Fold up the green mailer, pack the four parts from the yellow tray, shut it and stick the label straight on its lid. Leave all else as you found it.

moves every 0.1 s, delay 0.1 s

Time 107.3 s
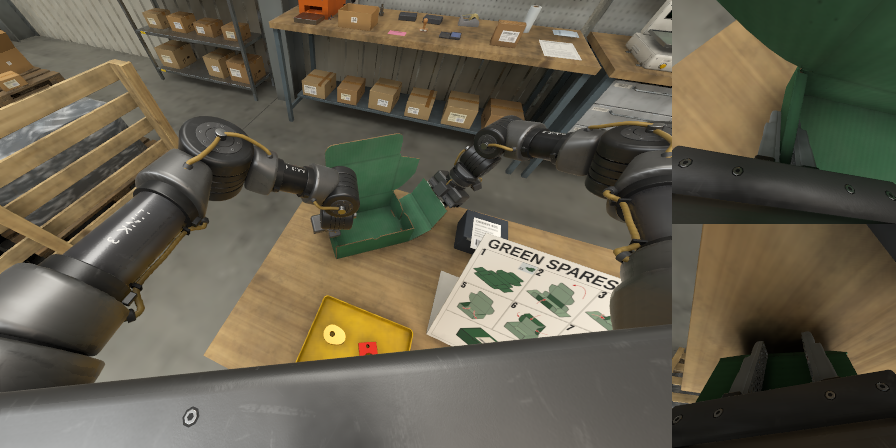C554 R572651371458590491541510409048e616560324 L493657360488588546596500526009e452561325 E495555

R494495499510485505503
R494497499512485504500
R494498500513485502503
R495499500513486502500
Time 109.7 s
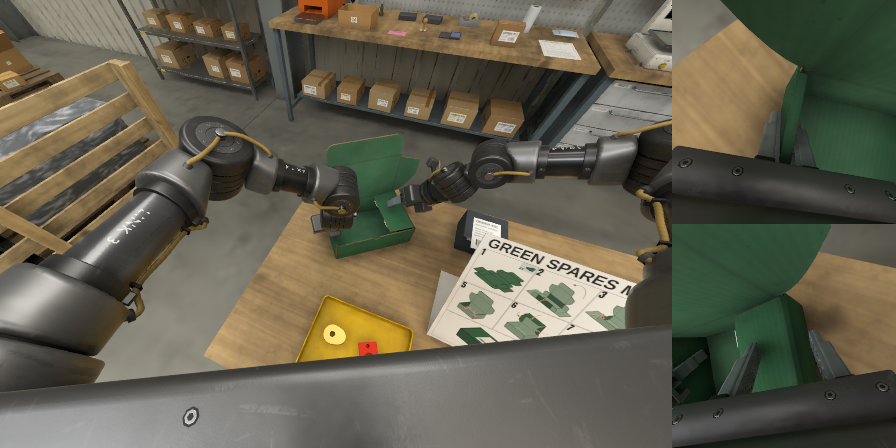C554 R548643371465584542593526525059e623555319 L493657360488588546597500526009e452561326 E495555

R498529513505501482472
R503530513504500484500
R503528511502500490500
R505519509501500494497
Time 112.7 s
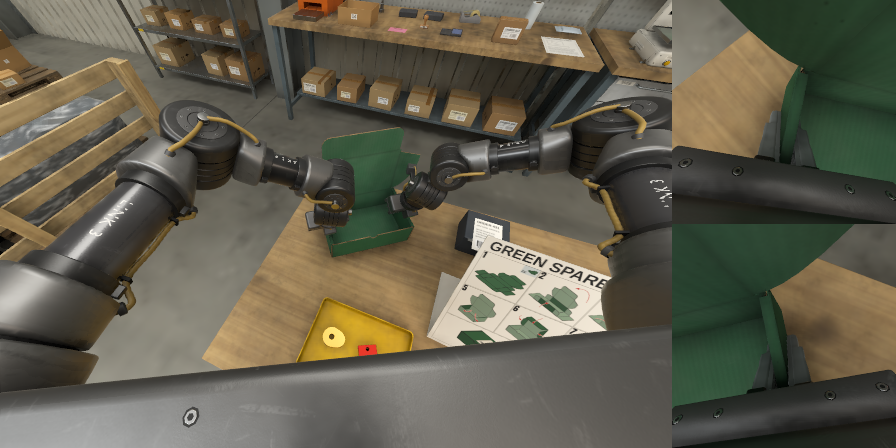C555 R545651371488588546597500524010e604554328 L488650356488588545597500525009e446554325 E495555

R455494466500504500500 L454494474500504500500
R455496466500504500500e443498518 L454496475499504500500
R456495464500504500500e436496516 L454495473499505500500
R458493465500504500500e435495511 L457493473499504500500
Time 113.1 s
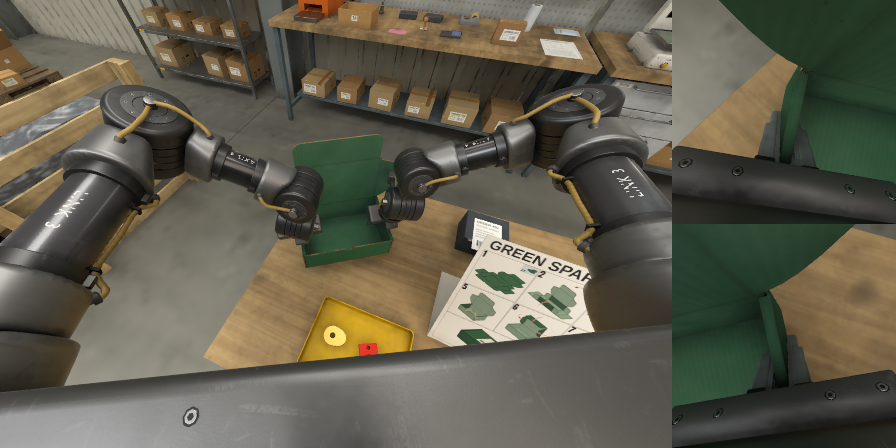C554 R529647357491588546598500519010e588553335 L472647346491588547598500520009e430550326 E495555

R472495476 L471495481
hold
L500501500499500500500
hold
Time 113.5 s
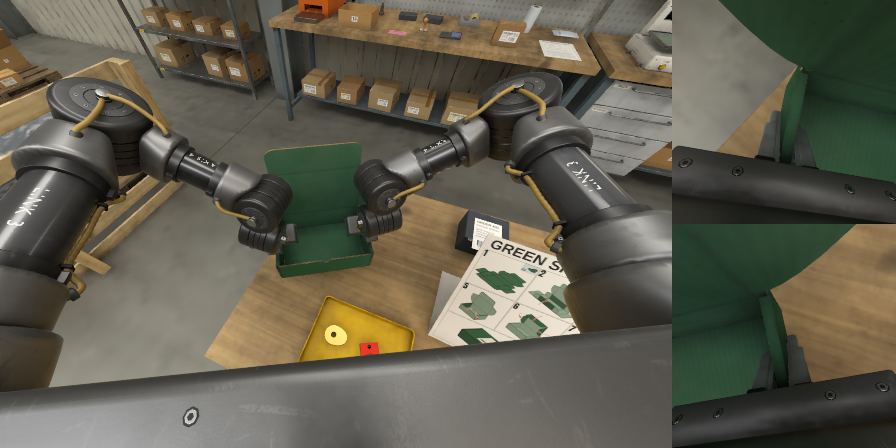C554 R519644349493588547599500515010e572552339 L460645339493588547599500516009e421548326 E495555

R501501500
hold
hold
hold
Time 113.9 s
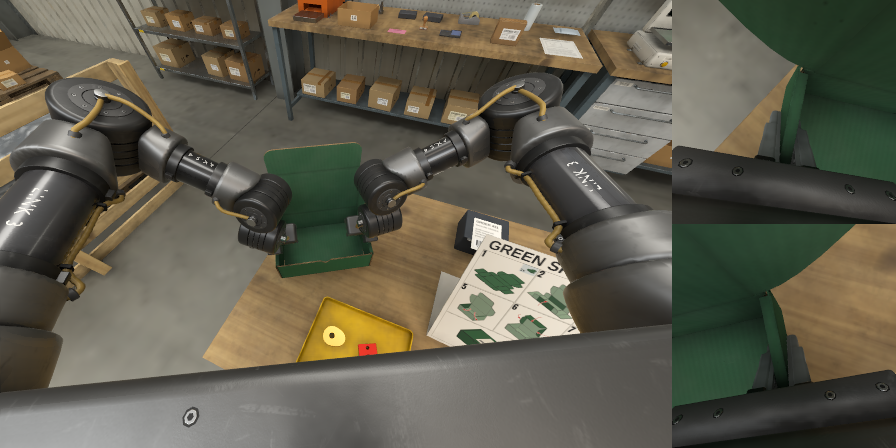C554 R518645348492588546599500515010e570552338 L460645339492588547599500516009e419548325 E495555

hold
R502500499 L502500499
R501499497 L500500497
hold
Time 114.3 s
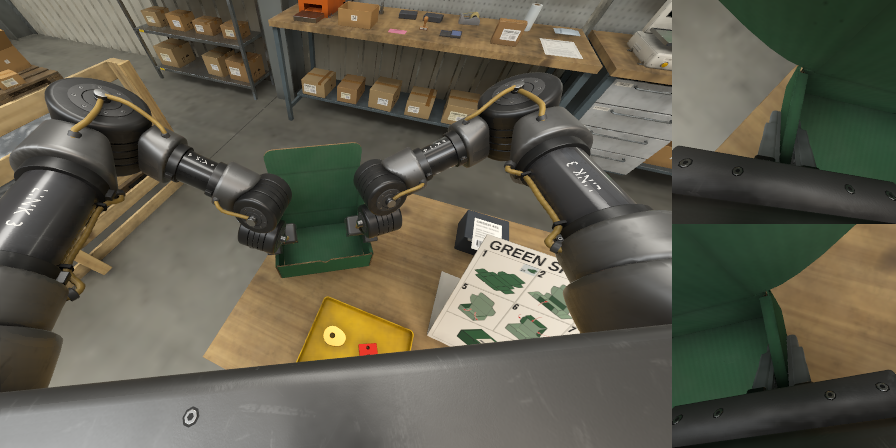C554 R518645348493588546599500515010e570552338 L460645339492588547599500515009e419548325 E495555

hold
hold
hold
B498500500
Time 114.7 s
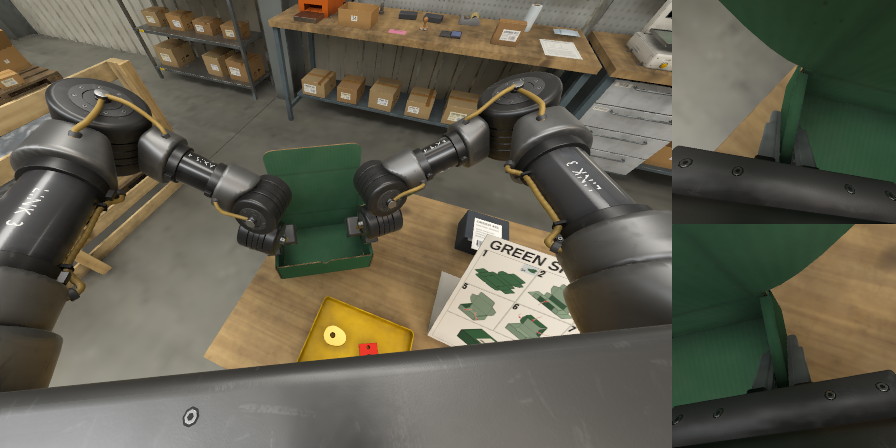C554 R518645348493588546599500515010e571551338 L460645338493588547599500515009e419548325 E495555

B492500500
B481500500
B469500501
B459500501
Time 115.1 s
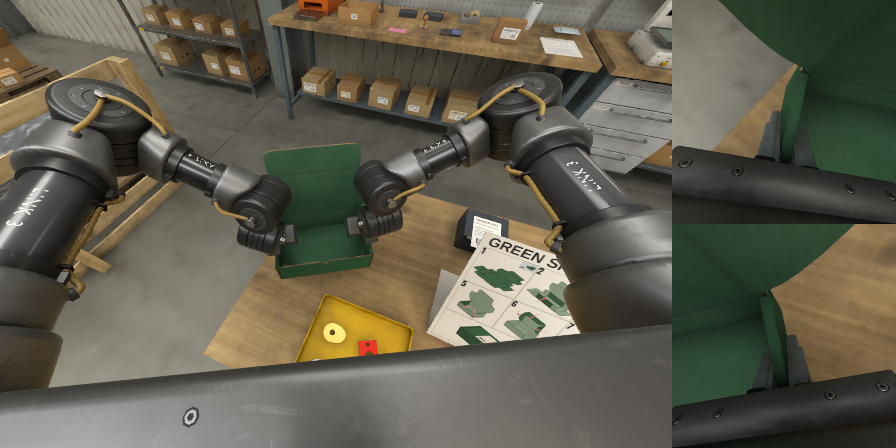C555 R518645347493589546599500515010e571551337 L460645338493588546599500515009e419548323 E495555

B450500501
B443500500
B437500501
L500499499 B434500501
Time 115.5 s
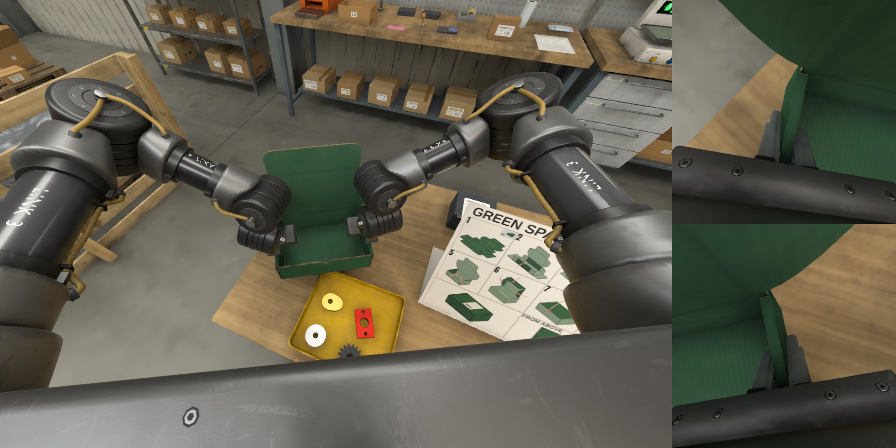C554 R518645347493588546599500515010e570552338 L460645338493588546599500515009e419548325 E495555

B432500501
B433500501
B436500502
B440500502
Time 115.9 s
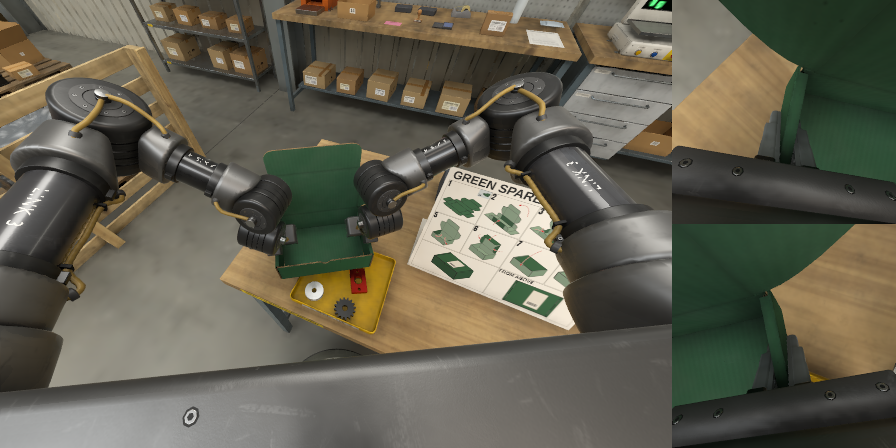C554 R518644348492588547599500515010e570552339 L460644339493588547599500515009e419548326 E495555

B449500501
B457500501
B467500501
B477500500
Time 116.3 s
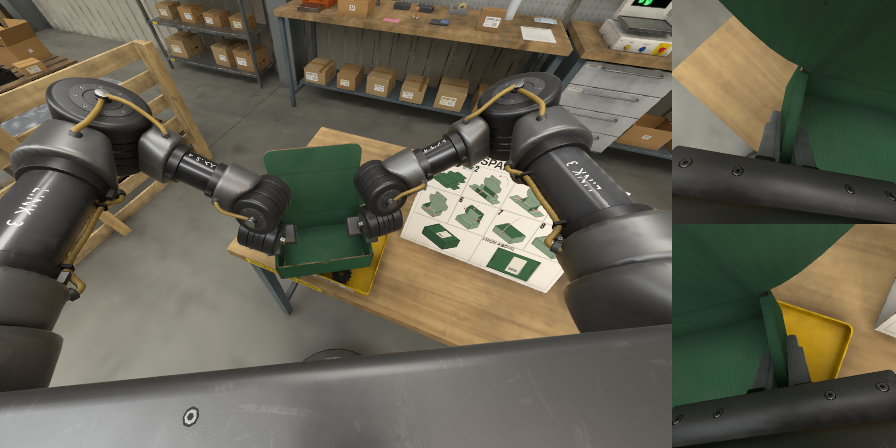C554 R518644348492588547599500515010e570552339 L460644339493588547599500515009e419548326 E495555

B489500500
B497500496
B500500486
B500500472
